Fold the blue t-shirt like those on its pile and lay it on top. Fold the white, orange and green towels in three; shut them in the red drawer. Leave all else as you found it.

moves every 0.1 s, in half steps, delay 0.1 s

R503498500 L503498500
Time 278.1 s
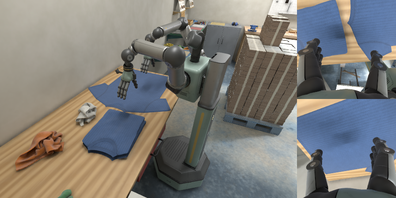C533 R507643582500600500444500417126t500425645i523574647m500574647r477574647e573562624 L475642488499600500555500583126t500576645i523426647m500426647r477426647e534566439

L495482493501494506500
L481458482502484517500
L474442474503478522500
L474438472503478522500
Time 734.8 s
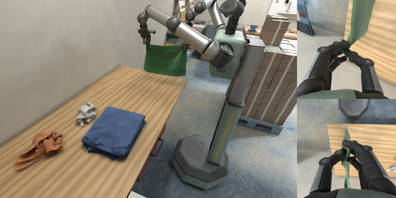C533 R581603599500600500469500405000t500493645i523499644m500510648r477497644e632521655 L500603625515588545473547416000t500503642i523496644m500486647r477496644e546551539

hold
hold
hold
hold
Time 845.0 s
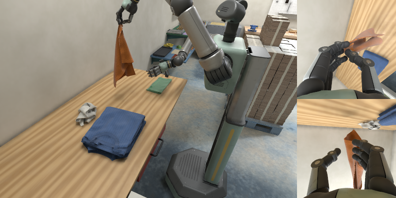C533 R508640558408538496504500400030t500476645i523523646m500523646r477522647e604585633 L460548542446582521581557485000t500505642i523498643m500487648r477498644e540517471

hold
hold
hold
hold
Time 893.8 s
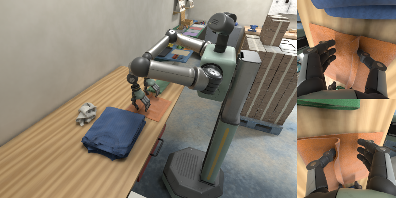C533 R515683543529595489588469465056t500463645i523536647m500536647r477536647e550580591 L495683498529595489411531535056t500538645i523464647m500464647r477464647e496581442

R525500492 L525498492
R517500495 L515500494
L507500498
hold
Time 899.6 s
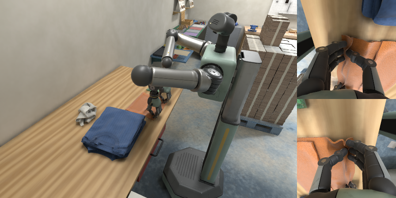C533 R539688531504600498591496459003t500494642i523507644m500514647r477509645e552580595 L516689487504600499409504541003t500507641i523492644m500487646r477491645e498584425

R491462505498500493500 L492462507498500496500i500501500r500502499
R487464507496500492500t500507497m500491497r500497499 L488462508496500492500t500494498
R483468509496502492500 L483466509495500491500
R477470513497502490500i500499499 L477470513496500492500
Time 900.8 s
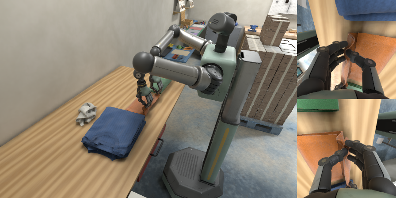C533 R523673539522597491588476460002t500495643i523505644m500514648r477508645e555572595 L502673494522597491412524540002t500507642i523494644m500487647r477492645e499572435

R469510516496500492500r500497499 L470512515495500491500
R469514516496500492500 L472516516496500492500t500494497m500509497r500503499
R473520514496500492500t500507497 L474520513496500492500t500493497i500501500r500503499
R477526513496500492500 L477524510498500493500
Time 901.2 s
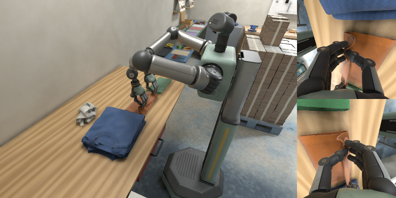C533 R515675542529595488586468461002t500495643i523505644m500514648r477508645e551575590 L494675498529595488414532539002t500506642i523495644m500486647r477493645e498574444

R478528511498500493500m500489496 L478528511499500494500r500503499
R483528509498500496500r500496499 L483528509498500496500
R492516504i500499500 L491516505i500501500m500510497
R499504502t500507497
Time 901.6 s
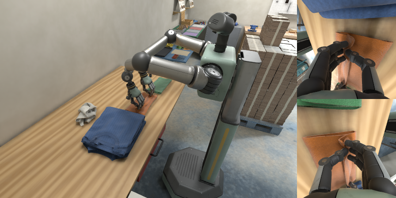C533 R510681545535593486585463462002t500495643i523505644m500515648r477508645e548580585 L489681500534593486415537539002t500506642i523495644m500486647r477493645e497579452

L503498500500500500500
Lr500503499
hold
Rt500508496 L503498500
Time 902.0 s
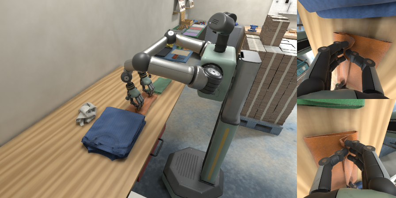C533 R510682545534593486585463462002t500495643i523504644m500515648r477508645e547580584 L489682500535593486416537539002t500506642i523496644m500486647r477493645e497580453

hold
L499498502
R502500501 L491498505
L484500508
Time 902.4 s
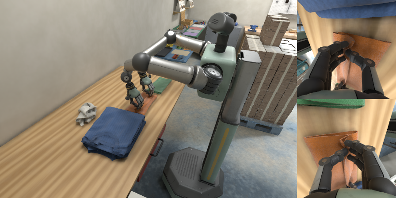C533 R509682545534593486585463462002t500495643i523504644m500515648r477508645e547580584 L488682501535593486416537539002t500506642i523496644m500486647r477494645e497579453

R500500503 L483500509
L487500507
hold
R503498500
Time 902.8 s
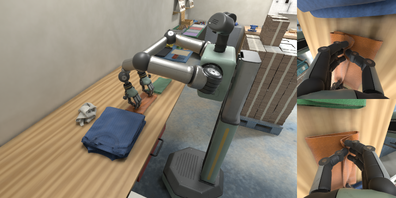C533 R509682545534593486585463462002t500495643i523504644m500515648r477508645e547580584 L484682502535593486416537539002t500506642i523496644m500486647r477493645e497580457

hold
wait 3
L501498498
hold
hold
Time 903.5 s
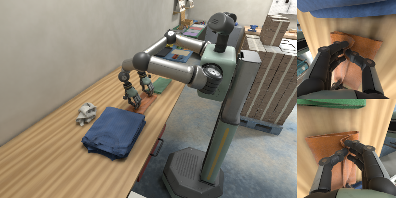C533 R509682545534593486585463462002t500495643i523504644m500515648r477508645e547580584 L484682502535593486416537539002t500506642i523496644m500486647r477493645e497580457

hold
R504498501504500508500t500506497 L504498498504498508500t500494498
R504496501508498516500t500501500i500503501m500492498r500499500 L507496498506498518500t500499500i500497501m500506498r500499500
R506494499508496519500t500493502i500507502m500496499r500503501 L508494496507496521500t500505502i500493502m500503499r500496501
R506494499507496521500t500493502 L507494498508496519500t500506502m500502499r500496501
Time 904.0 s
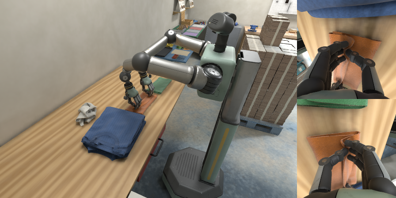C533 R509682545529595489587469461002t500495643i523504645m500514648r477508645e548579587 L484682502529595488413531539002t500506643i523496645m500486647r477493646e497579452

R503494500507496521500t500489502i500508502m500500499r500507501 L507496498508496519500t500510502i500492501m500500499r500493501
R503494500507496521500t500494501i500502501m500499499r500502501 L507494501508496519500t500507501i500497500m500501499r500497500
R502496501507496521500t500494500i500504500m500503499r500504500 L507494501507496521500t500506500i500495500m500497499r500496500
R503496500508496519500t500499500i500501500m500501500r500501500 L508494499507498521500t500502500i500498500m500498500r500499500
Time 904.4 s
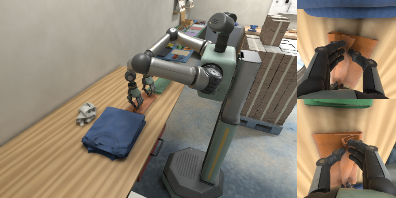C533 R509681545514599495592485463008t500486645i523512647m500512647r477512647e552576591 L485681502515599494408516537009t500514645i523488646m500488646r477487647e497577443

R506494499504498514500t500496500i500505500m500505500r500504500 L507496498506500515500t500504500i500495500m500495500r500496500
R506494499503500510500t500499500i500502500m500502500r500502500 L504496498504500508500t500502500i500498500m500497500r500498500
R504496501502500507500t500495500i500505500m500505500r500505500 L504496501503500505500t500505500i500495500m500495500r500495500e502492497
R503496500503500505500t500499500i500501500m500501500r500501500 L504494501503500505500t500502500i500498500m500498500r500498500
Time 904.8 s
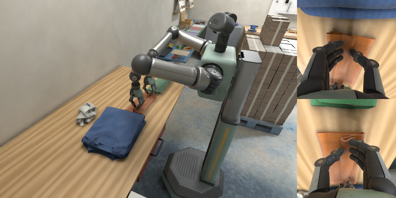C533 R509680545503600499593496464014t500483645i523515647m500515646r477515647e554574594 L486681501503600499407504537016t500518645i523484646m500484646r477484646e498576438

R506496499503500505500t500496500i500504500m500504500r500504500 L506494499501500506500t500504500i500495500m500495500r500495500
R506494499502500507500t500499500i500501500m500501500r500501500 L505494497501500506500t500502500i500498500m500498500r500498500
R506494499501500506500t500495500i500505500m500505500r500505500 L506496499503500505500t500505500i500495500m500495500r500495500
R504496501502500504500t500499500i500501500m500501500r500501500 L506496499503500505500t500502500i500498500m500498500r500498500
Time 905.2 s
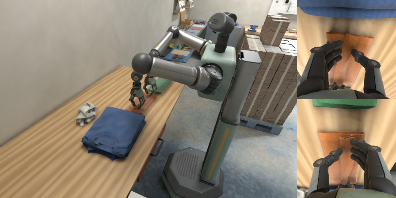C533 R510680545499600501593501464020t500480645i523518647m500518646r477518647e554573594 L486680501499600500407499537024t500521645i523480646m500480646r477480646e498574436

R506498499503500505500t500496500i500504500m500504500r500504500 L506496499502500507500t500505500i500496500m500496500r500495500
R506498499502500507500t500499500i500501500m500501500r500501500 L506496499502500507500t500502500i500498500m500499500r500498500
R506496499502500507500t500495500i500505500m500505500r500504500 L506496499502500507500t500505500i500495500m500496500r500495500
R506496499504500508500t500499500i500501500m500501500r500501500 L506496499502500507500t500502500i500498500m500498500r500499500
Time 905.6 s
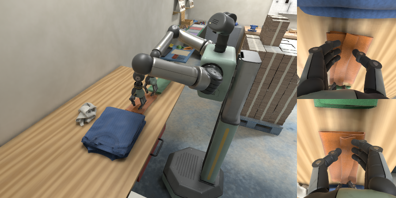C533 R510679545495600502593506464026t500477645i523521647m500521646r477521647e555572595 L487679501495600502407494536031t500525645i523477646m500477646r477476647e499574434

R507498498504500508500t500496500i500504500m500504500r500504500 L506496499502500507500t500504500i500496500m500495500r500496500
R507498498502500507500t500499500i500501500m500501500r500501500 L507498498504500508500t500502500i500499500m500498500r500499500
R506498499502500507500t500495500i500504500m500504500r500504500e502492497 L507498498504500508500t500505500i500496500m500495500r500495500
R506498499502500507500t500493500i500507500m500507500r500507500 L506498499502500507500t500507500i500493500m500493500r500493500
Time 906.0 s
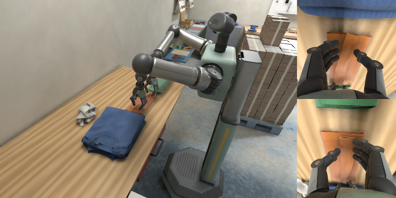C533 R511679545489599505592512464032t500475645i523524647m500524647r477524647e555571595 L487679501489599504408488536038t500528645i523473646m500473646r477473647e499574433

Rt500490500i500510500m500510500r500510500 Lt500508500i500492500m500492500r500492500
Rt500491500i500509500m500509500r500509500 L503498500
hold
hold
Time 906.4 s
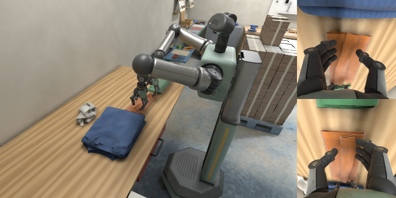C533 R511679544486599506592515464049t500467645i523533647m500533647r477532647e556570595 L488679501486599506408485536052t500535645i523466646m500466646r477466647e499574432

R508502493506504512500t500499500i500501500m500501500r500501500 L503502500506504512500i500499500r500499500
R510506488510508526500t500498500i500501500m500501500r500501500 L503508500511508524500t500502500i500498500m500499500r500498500
R504510488510506523500t500498500i500502500m500502500r500502500 L502510501510508523500m500498500
R495512496506504515500 L493512505506504515500
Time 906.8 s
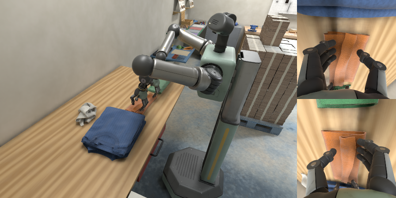C533 R512680543477597510589525462054t500464645i523535647m500535647r477535647e554570593 L487680501477597510411475538055t500537645i523465646m500465646r477465647e499575430

R487510507 L484510510
R479506514t500499500 L479504514
R478502515 L479500514
R477498513 L481498511
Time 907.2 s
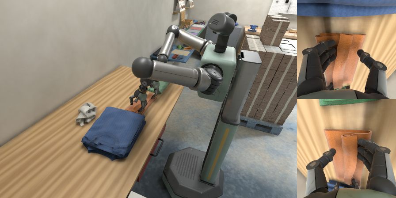C533 R508682544471595513587532461057t500462645i523537647m500537647r477536647e553572591 L484682503471595513413469539057t500538645i523464646m500463646r477464647e499577430

R478498511 L484498508e498498512
R477498513 L484498508
R476498514 L484498510
R474500513 L481498511
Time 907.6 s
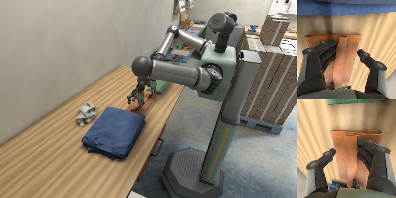C533 R504682546471595513587531461057t500462645i523537647m500537647r477537647e553572592 L480682504472595513413469539057t500538645i523464646m500463646r477464647e498576432

R476500511 L483498509
R477498513 L483498509
R477496513 L483498509
R477496513 L484496510
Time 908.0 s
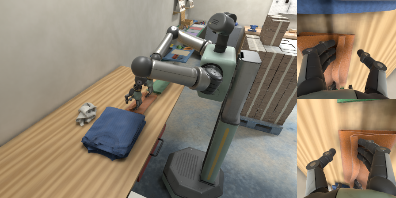C533 R497682550471595513587531461057t500462645i523537647m500537647r477537647e553574592 L475682507472595513413469539057t500538645i523464646m500463646r477464647e498577433

R477498513 L484496510
R478498511e496500492 L485498509
R487498507 L492498504
hold
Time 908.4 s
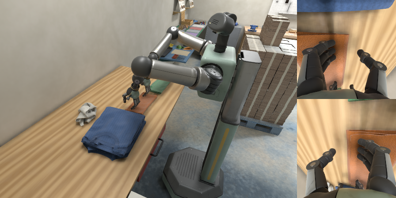C533 R492682552471595513587531461057t500462645i523537647m500537647r477537647e552574591 L471682509472595513413469539057t500538645i523464646m500463646r477464647e498578435

hold
hold
R500468503 L498468503502500504500
R498440509502500504500 L492442507504500508500
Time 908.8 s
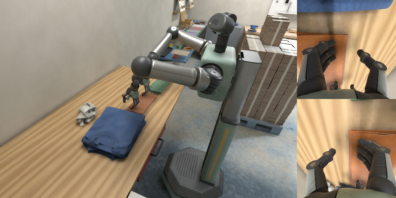C533 R491682552471595513587532461057t500462645i523537647m500537647r477537647e552574591 L471682509471595513413469539057t500538645i523464646m500463646r477464647e498578435

R502438514504500508500 L493438509508500516500e510468490
R507450523504500511500 L494450511511498524500
R511456534506498512500 L492456514512498527500
R516460544506498512500 L490462515510498529500
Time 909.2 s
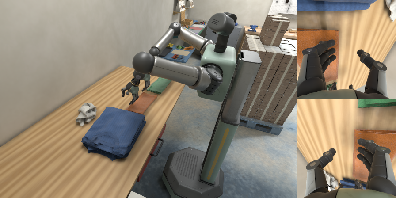C533 R490670555466593515585537462057t500462645i523537647m500537647r477537647e557566594 L468670510461590518418457537057t500538645i523464646m500463646r477464647e500571432

R522464553506498512500 L489466517512498530500
R527468562506498512500 L489468517513498528500
R530474568506498512500e553484552 L489474517511498524500
R532480569506498512500e556488552 L489480517510498523500
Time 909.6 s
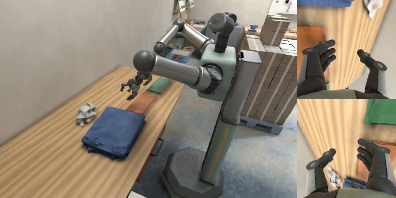C533 R494662567457589518582546465057t500462645i523537647m500537647r477537647e566562604 L465662514442578525429437531057t500538645i523464646m500463646r477464647e500570432

R535484569504500511500e559496555 L489486517510500523500
R536488570504500508500e562504554 L488490516510500523500
R535492569504498508500e565518557 L488494516509498520500
R533496565504498508500e565538562 L490496515506498518500
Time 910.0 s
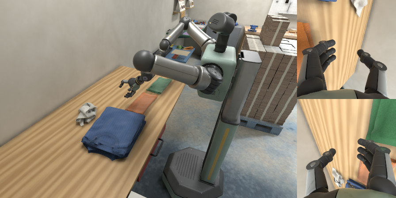C533 R500659581451585520578553467057t500462645i523537647m500537647r477537647e580560615 L462659517431566529439425526057t500538645i523464646m500463646r477464647e500571435

R522498540e540532540 L495498509504500511500
hold
hold
hold
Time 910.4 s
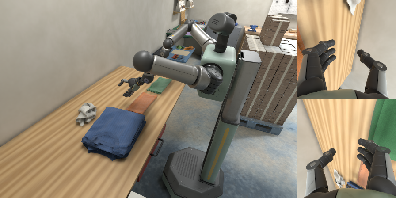C533 R506658592447582521576557469057t500462645i523537647m500537647r477537647e589565624 L460658521424557531447418522057t500538645i523464646m500463646r477464647e499573437

hold
hold
B498500500
B492501500
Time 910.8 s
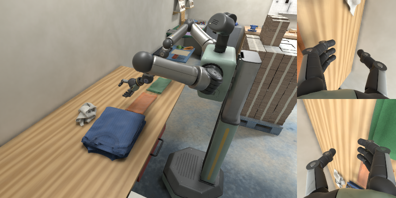C533 R505658592447582522576557469057t500462645i523537647m500537647r477537647e589565624 L460659520424557531447418522057t500538645i523464646m500463646r477464647e499573437

B483503500
B474505501
B465507501
B458508501
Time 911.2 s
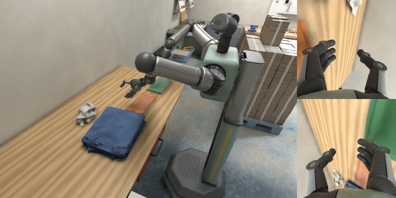C533 R510659588447582521576557469057t500462645i523537647m500537647r477537647e595565620 L465659517424558531447418522057t500538645i523464646m500463646r477464647e505573433

B452509500
R500500500 B445510501
B441511501
B437512501
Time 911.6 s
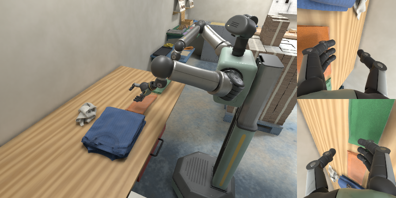C533 R528658576447582521576557469057t500462645i523537647m500537647r477537647e612565609 L483659505424558531447418522057t500538645i523464646m500463646r477464647e523573421

B434513501
B433513501
B434512501
B434512501
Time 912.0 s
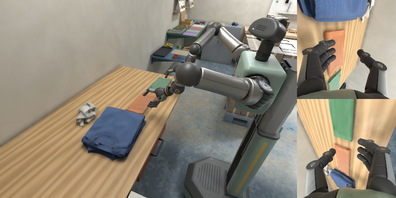C533 R550658562447582521576557470057t500462645i523537647m500537647r477537647e636565593 L505658490424557531447418522057t500538645i523464646m500463646r477464647e547573405

B437512501
B440511501
B444510501
B449509501
